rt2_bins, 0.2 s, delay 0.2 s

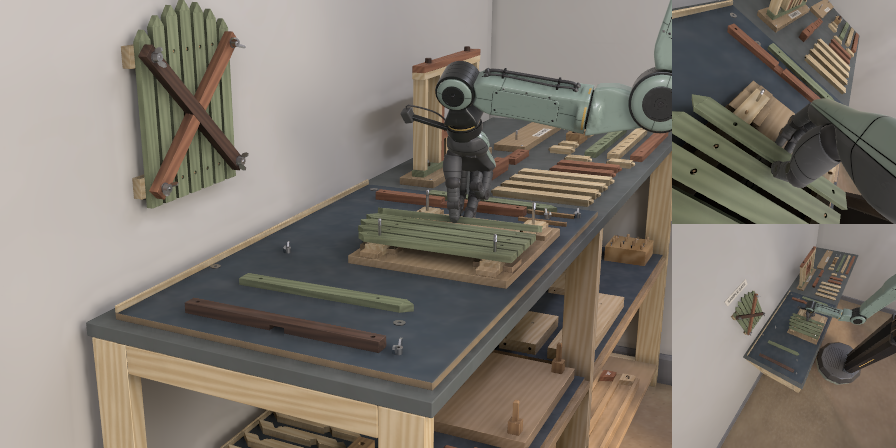R 520 -11 70, 0 26 -97, -3 -97 -26, 24, tips 19 34 148, 31 77 149, 8 76 150, -13 52 67. Base. Camera -33 1626 580, 43 -86 -29, -90 -44 -2

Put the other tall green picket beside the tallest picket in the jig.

0 128 128 128 128 128 128 202 127 120 130 128 132 129 128 133 130 128 128 128 128 128 128
